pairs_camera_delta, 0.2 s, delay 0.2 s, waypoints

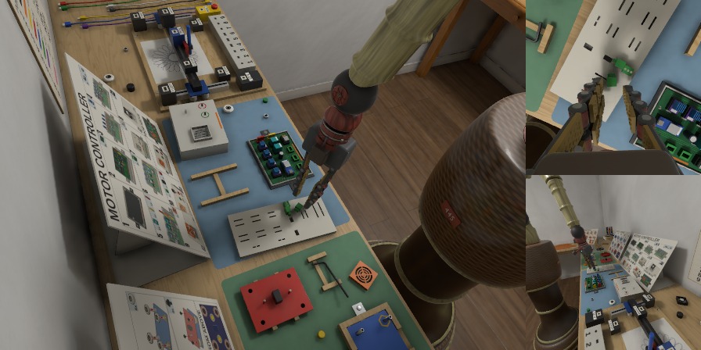R 98 42 840, -23 69 69, -78 -55 29, 27. Base. Camera 755, 10 -58 -81

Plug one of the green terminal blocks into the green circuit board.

position x=-2 y=+15 z=+17 rotation rx=+0.1 ry=+0.0 rz=-0.1 grip=-18
